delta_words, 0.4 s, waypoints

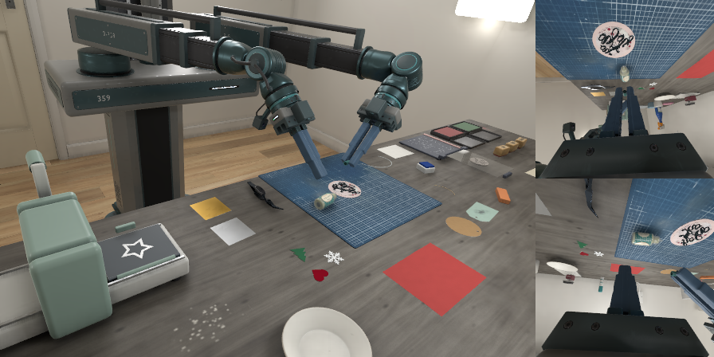R 128 301 592, 51 70 -50, 70 -1 71, 0. L 205 302 664, -50 71 -51, 71 0 -70, 8. Camera 1154, 4 48 88, 100 -9 0

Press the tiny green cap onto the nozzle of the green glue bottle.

R left 4 near 5 ccw 2 L left 1 near 2 close 2
